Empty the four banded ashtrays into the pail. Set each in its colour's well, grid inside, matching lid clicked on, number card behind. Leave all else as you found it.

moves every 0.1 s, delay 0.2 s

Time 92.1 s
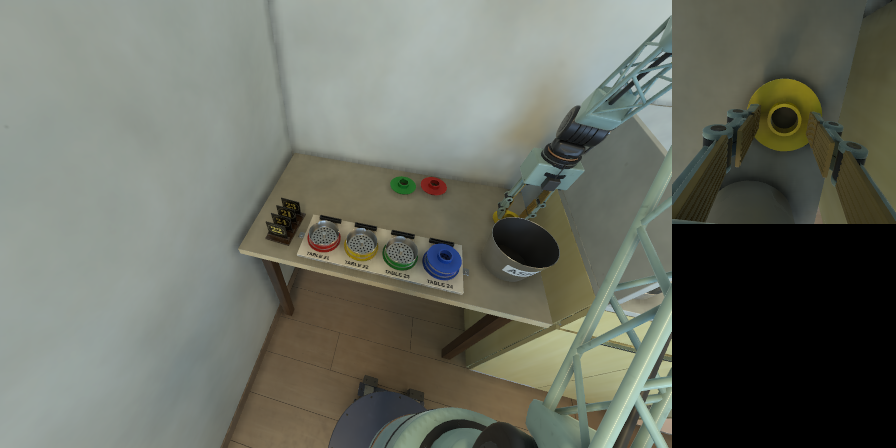C552 R657682401500600500597500474062e620503341

hold
R500500500500500500476
hold
hold
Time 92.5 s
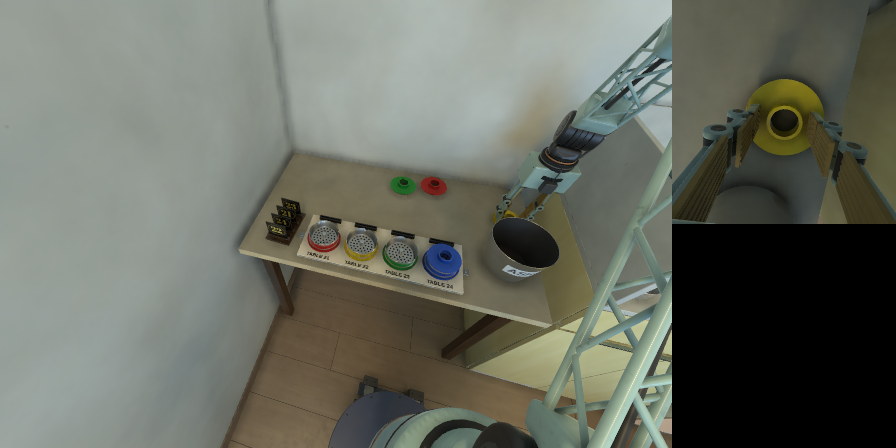C552 R657683401500600500597500474061e621504341

hold
hold
hold
R500500500500500500493
R500500500500500500504
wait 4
R497490500
R491480499500501500500
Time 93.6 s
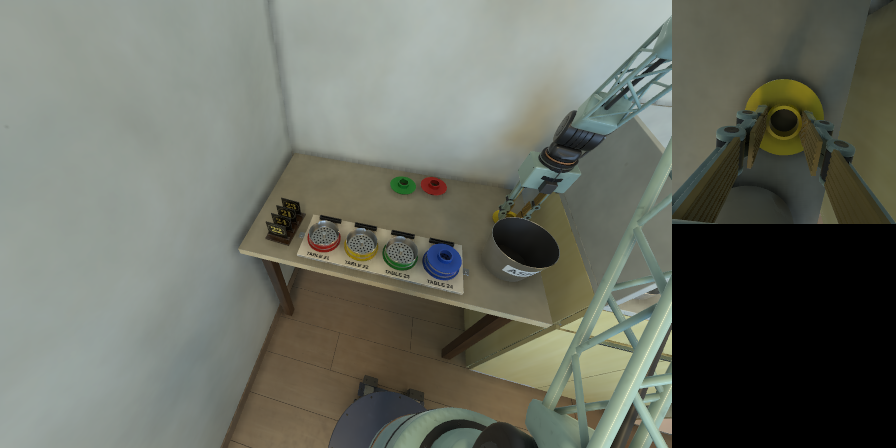C552 R657683401500600500597500474043e621504341

R472476494500502500500
R454480490500502500500
R442487488499502500500
R439492487499502501500
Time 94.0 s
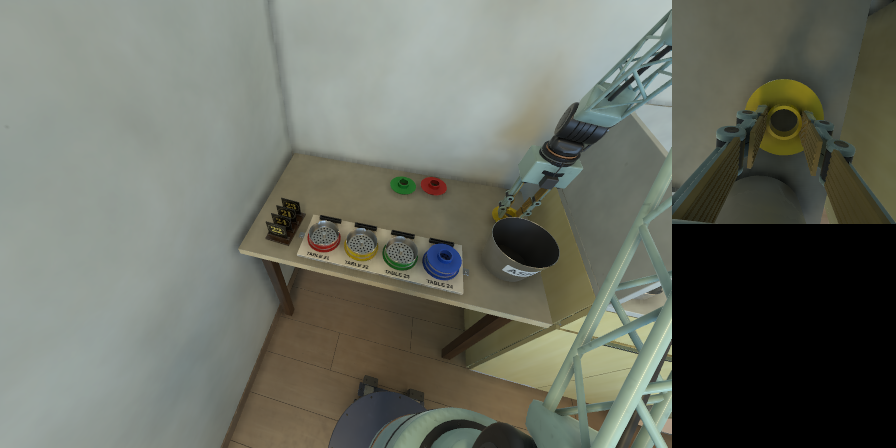C552 R648676399500600501596500472043e612494337

R438496487498502502500
R438495486
R438495487499501502500
R438495486499501502500
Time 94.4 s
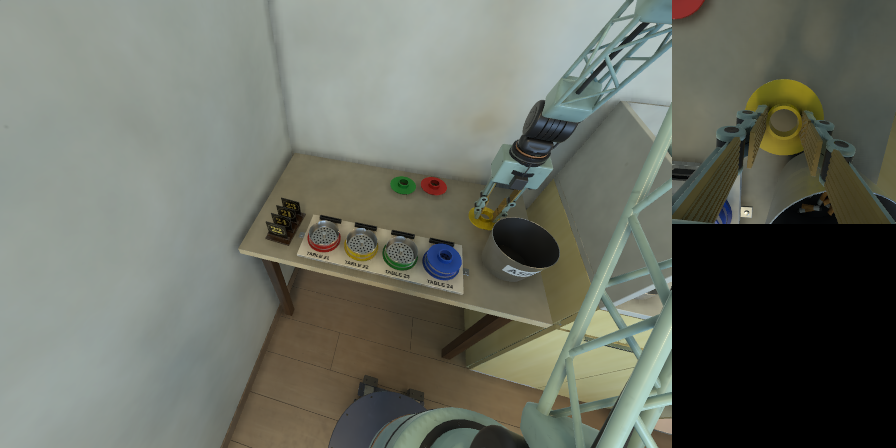C552 R622672394502600501595499469043e595486336

R438495486
R438495487
R437495487
R437495487
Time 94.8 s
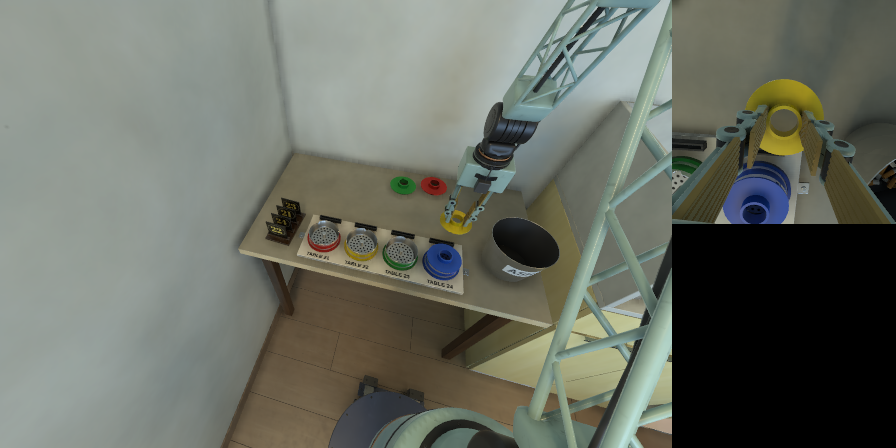C552 R594670388502600501595498468043e577479334

R438495487499499502500
R438495487
R438495486499498503500
R438496487
